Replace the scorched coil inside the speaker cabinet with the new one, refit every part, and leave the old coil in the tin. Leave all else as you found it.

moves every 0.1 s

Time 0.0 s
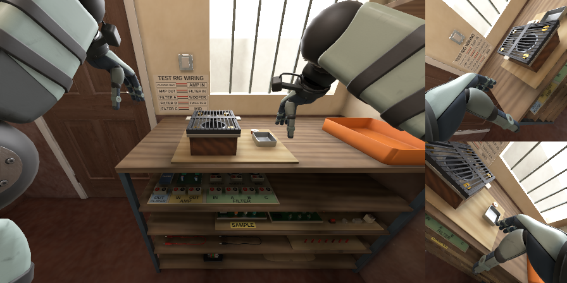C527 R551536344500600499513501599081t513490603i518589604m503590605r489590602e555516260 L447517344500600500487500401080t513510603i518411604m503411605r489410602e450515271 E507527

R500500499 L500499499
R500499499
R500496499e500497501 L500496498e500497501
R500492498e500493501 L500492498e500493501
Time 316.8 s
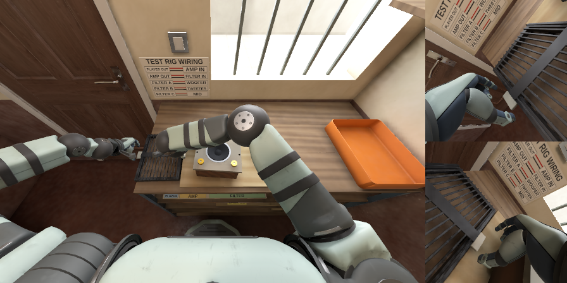C555 R467642337500600500500500600040t512503604i512575605m506537562r492534555e521558301 L412642337500600499500499400040t513497605i512424606m505464562r492466555e379557262 E500555

hold
hold
R498508498500499500500t500504500i500498500 L501507499500499501500t500499500i500501500
R496516498500498500500t500507500i500494500 L501514500t500496500i500504500
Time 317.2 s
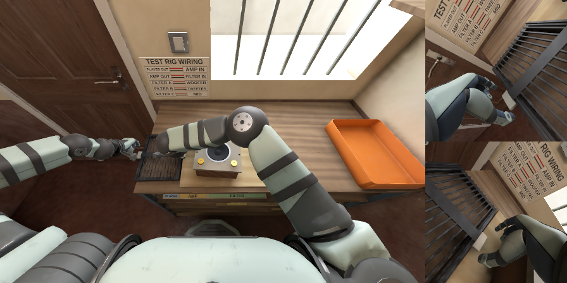C555 R467644337500600500499500600038t512505604i512574605m506537562r492534555e520559301 L412644338499600499501499400040t513497605i512425606m505464562r492466555e380557263 E500555

R497520498500497500500t500510500i500491500e499519502 L501516500t500493500i500508500
R499518498t500511500i500489500e501520503 L501514500t500490500i500510500
R501511498t500511500i500489500e500514502 L501509499t500490500i500511500
R501505499t500509500i500489500 L501504498501499500500t500491500i500511500
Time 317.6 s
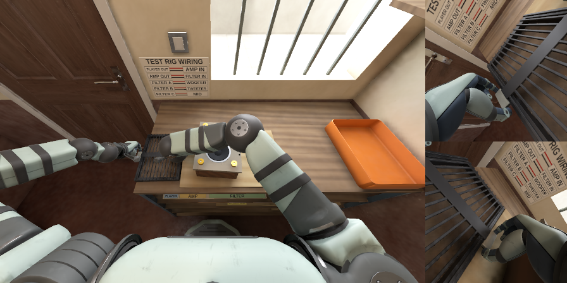C555 R466651337500600500497500600023t512515604i512564606m506537562r492534555e520565301 L412649338499600499501499400024t513487605i512436606m505464562r492466555e381559265 E500555

Rt501504500i501493499 Lt500491500i500501500
R501501498t503521494i504477493m500500498r500500498 L500500498500500500500t500495499i501509498
Rt505537486i506464484m500500497 Lt502478494i504526491m500500498r500500498
Rt505541482i506461481r500500497 Lt504465486i506540482m500500497
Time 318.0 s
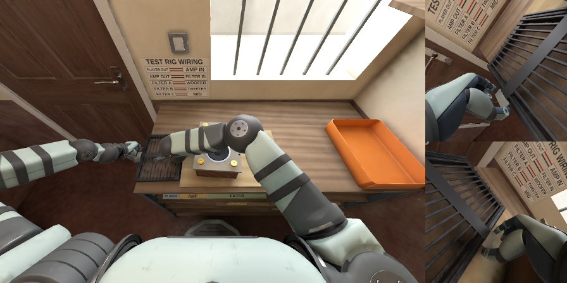C555 R466651337500600500497500600021t513516604i513562605m506537560r492534554e520566302 L412650338499600499502500400021t513485605i513439605m505464561r492466554e381559266 E500555

Rt505543480i506459479m500500497 Lt505460483i507540480r500500497
Rr500500498 L502499499t505458481i507541479m500500497
R501499499m500500497r500500498 L502498499r500500498
R501495499t505541481r500500498e502502501 L501494500i508542478m500500497r500500498
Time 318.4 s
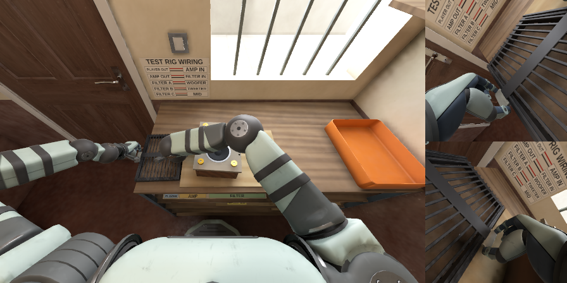C555 R466651337501600500497500600020t512517604i513563605m506537557r492534551e520566302 L412649338499600499502499400020t513484604i512438605m505464557r492466551e381559266 E500555

R501483499e502494501 L501482500r500500498
R501469498500501500500m500500498r500500498e504485500 L502469500
R501454498e505474498 L502455500m500500498r500500498
R502446497e506467496 L503447499500501500500
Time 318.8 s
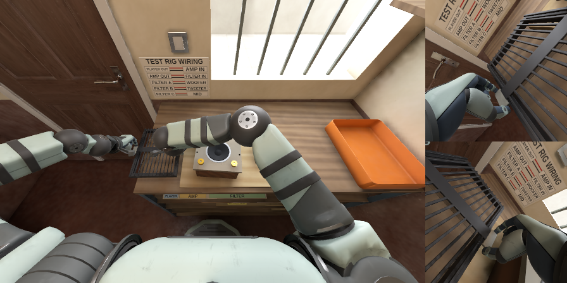C555 R466636337501600500498500600020t512517604i513563605m506537555r492534549e522559302 L412635338499600500501500400020t512484604i512438605m505464555r492466549e380555261 E500555

R507445498m500500498r500501499e509459493 L509444500
R516449499500501501500e514455491 L518448501m500499499r500499499
R531461499e525458493 L533460502500501500500
R546475499500502500500e536467498 L547474503
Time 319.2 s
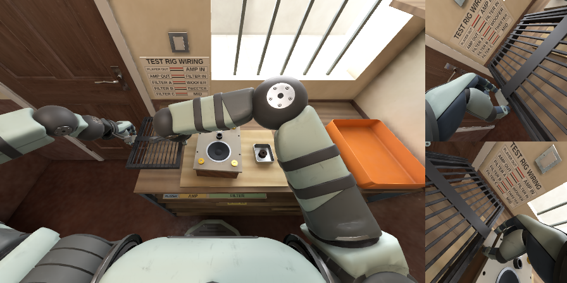C555 R476617337500600500499500600020t512517604i513563605m506537553r492535548e530541299 L422616339499600500500500400020t512483604i512438605m505463554r492465548e383545261 E500555

R554488499500502500500m500501499r500501499e539473498 L555487503500502500500
R557496499500502500500 L558495503m500499499r500499499
R557499498500502500500 L558499502500502500500
R556500498499502500500 L557499502
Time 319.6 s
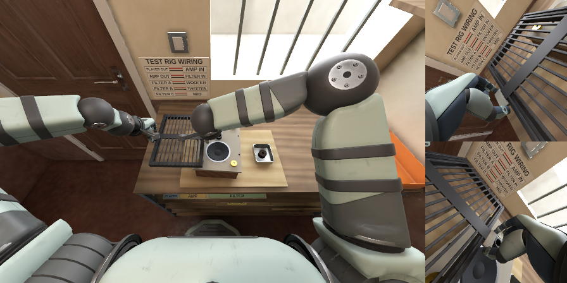C555 R498615336500600501502499600020t512517604i513563605m506538552r492536547e548532298 L445615339499600499497499400021t512483604i512438605m505462553r492464547e397533274 E500555

R556500497499502500500 L556499502500502499500e544486533
R557500498500502500500 L557499502e546490531
R556500498500502500500 L556499502501501500500e548492528
R554500498500502500500 L555499502501502500500
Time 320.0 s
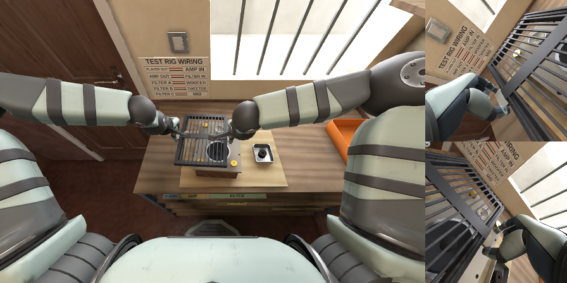C555 R522615336500600500505500600020t512517604i513563605m506538552r492536547e570531296 L468615340499600499495499400021t511483604i512438605m505462553r492464547e416527287 E500555

R545501498 L546500501
R534503498500501500500 L534501500500501500500
R519509498500501500500 L519507500
R508513499500501500500 L508512500
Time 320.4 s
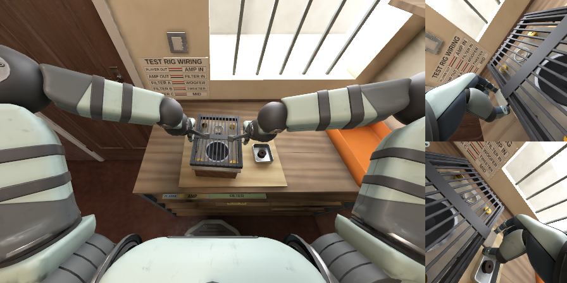C555 R534618336500600500507500600020t512517604i513563605m506538552r492536547e582533292 L480617341499600499493499400021t511483604i512438605m505462553r492464547e430526293 E500555

R501510499 L501510500
R499504499
hold
hold
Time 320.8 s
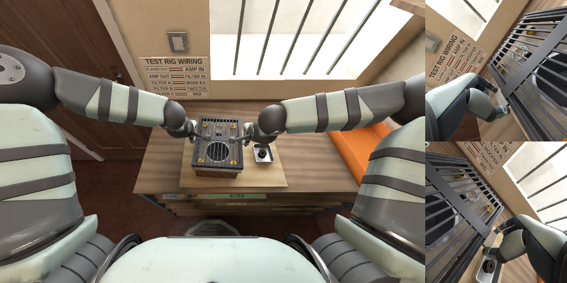C555 R535619336500600500507500600020t512517604i513563605m506538552r492536547e584534292 L481619340499600499493499400021t511483604i512438605m505462553r492464547e432528294 E500555

hold
R499503500 L498500499
R498505500 L498502500
R498506500 L498503500
